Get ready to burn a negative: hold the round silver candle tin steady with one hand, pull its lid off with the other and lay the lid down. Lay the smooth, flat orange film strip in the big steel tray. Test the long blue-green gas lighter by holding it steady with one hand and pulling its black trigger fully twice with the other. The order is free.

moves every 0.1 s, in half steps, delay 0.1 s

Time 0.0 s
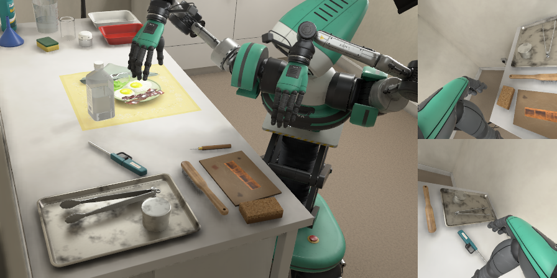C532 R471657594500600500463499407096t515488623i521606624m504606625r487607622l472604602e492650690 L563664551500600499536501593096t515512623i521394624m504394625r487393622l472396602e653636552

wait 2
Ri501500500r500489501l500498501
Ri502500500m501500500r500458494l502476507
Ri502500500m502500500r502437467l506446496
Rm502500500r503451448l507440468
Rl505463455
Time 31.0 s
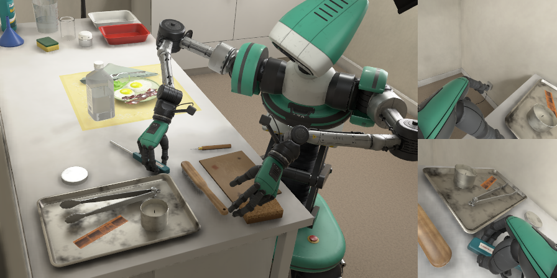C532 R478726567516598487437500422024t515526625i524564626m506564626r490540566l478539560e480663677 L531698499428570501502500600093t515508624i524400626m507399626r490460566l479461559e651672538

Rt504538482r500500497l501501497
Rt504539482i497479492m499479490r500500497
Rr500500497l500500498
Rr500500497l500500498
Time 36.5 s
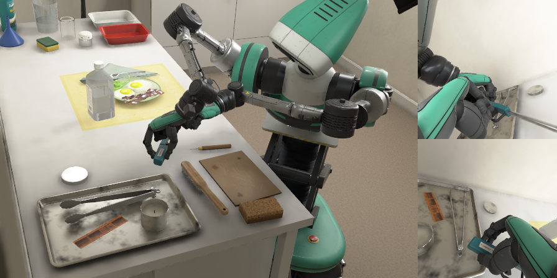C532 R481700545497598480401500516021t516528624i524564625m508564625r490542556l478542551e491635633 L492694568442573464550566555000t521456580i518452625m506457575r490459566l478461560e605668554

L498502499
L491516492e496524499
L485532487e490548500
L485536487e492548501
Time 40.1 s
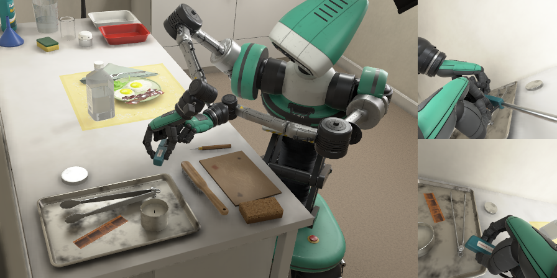C532 R481700545496598479401500516021t520527624i525563625m509564625r490543556l478542551e491635633 L487703564442574465550566555000t521456580i516445626m506456575r490459566l478461560e604684553

L497496485
L492496470i498490501
L489496460i498492501
L490494458i498490501
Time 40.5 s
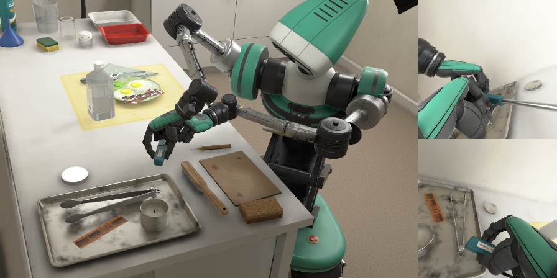C532 R481699545496598479401500516021t518527624i524563625m509564625r490543556l478542551e491635633 L487703563442574465551566555000t521456580i516443627m506456575r490459566l478461560e604684553

L492494460i498488502
L495496462i498488503
L497498469i497485505
hold
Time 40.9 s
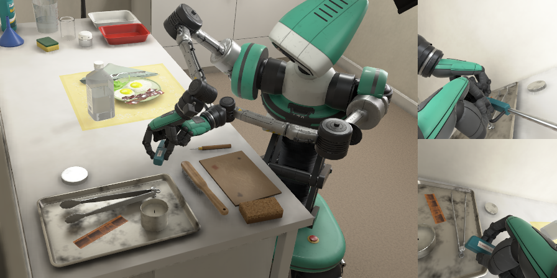C532 R481699544496598479401500516021t519527624i524563625m509564626r490543556l478542551e491635632 L485703558442574466551566555000t521456580i518458621m506456575r490459566l478461560e604685553

hold
Li496477507
Rt494539482i497482493 L503496487e501492498
L507498504e501492498
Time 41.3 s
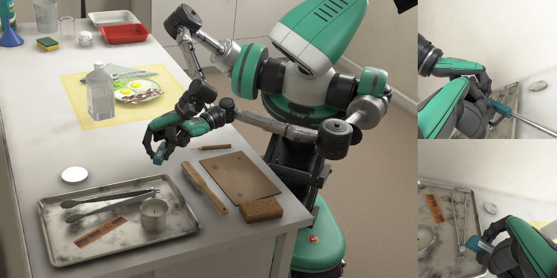C532 R481699544496598478401500516021t519527624i524563625m510564626r490543556l478542551e491635632 L485703558442574466551566555000t521456580i519461621m506456575r490459566l478461560e604685553

L513498521i495474506e499496502
Ri497483494 L516500531500498500500i496475505e497500503
L516494531
L516476524
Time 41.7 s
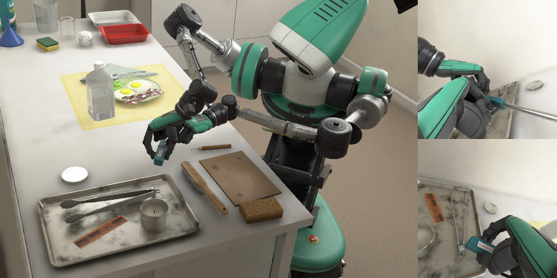C532 R481700545497598479401500516021t518527624i526563625m509564625r490543556l478542551e491635633 L487703563442574465551566556000t521456580i516447626m506456575r490459566l478461560e604684553

Ri496485494 L521456515500498500500i497485502
L544446503500492500500e517474486
Rt505538483i496487495m495474486 L571448496500486500500i501506499e530468476
Rt512536485m494473486 L583458472498484499500i502514498e547466469
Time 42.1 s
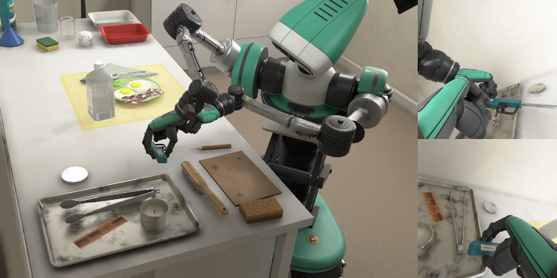C532 R481700545497598480401500516018t503530622i525560624m510567626r490543556l478542551e491635633 L494695566443574463548566557000t521456580i514432628m506456575r490459566l478461560e605681552

R499500504500498500500t516536486 L578470447498486499500i502514497e559474463
R486502517500486500500t516537484i497487495 L572480429500486500500i501509498e566484464
R470508533500472500500 L568486424501486498500i501506498e565494468
R461506541500464500500 L567484423500484500500e567494473
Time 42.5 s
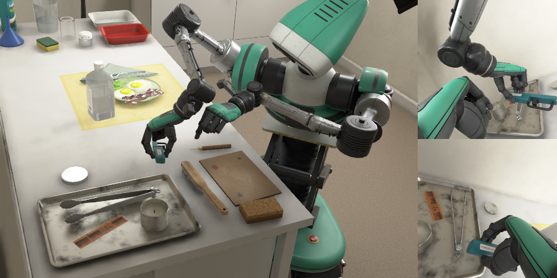C532 R479701547498598480400500510020t509528624i525561625m509565626r490543556l478542551e490636635 L510689554447573458542566562000t521456580i517449625m506456575r490459566l478461560e617676545

R463510545500462500500 L567484423498484499500e570496475
R465514542500462500500t510539483 L567484423500486500500i500502500e569498479
R468518538500464500500 L563486427501486498500e562498484
R471522535500464500500 L541492454i500501500e538498492
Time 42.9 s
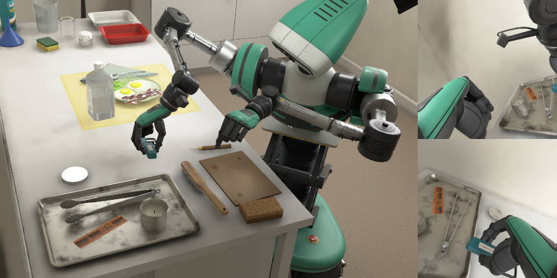C532 R471703556503598480401500483020t514527624i525562625m509563625r490543556l478542551e482645652 L523686538451573452536566566000t521456580i517453624m506456575r490459566l478461560e631676540

R476526532500464500500 Li500499500
R483534527500464500500 L500498500
R488542521500464500500
R492548516500464500500t506541482i497484494m496478488
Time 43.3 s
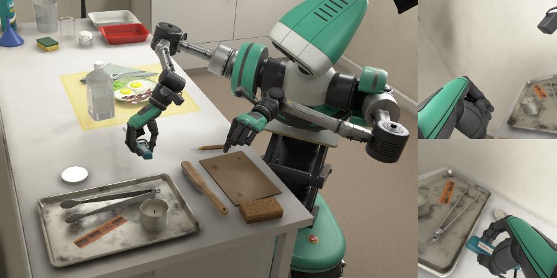C532 R467709562508598481409500458021t516527624i525562625m509563625r490543556l478542551e477662666 L527685534453574451534566567000t521456580i518454624m506456575r490459566l478461560e636675539

R494552513500468500500 Li500498501
R495554509500480500500
R498552506
R500540503m498479489
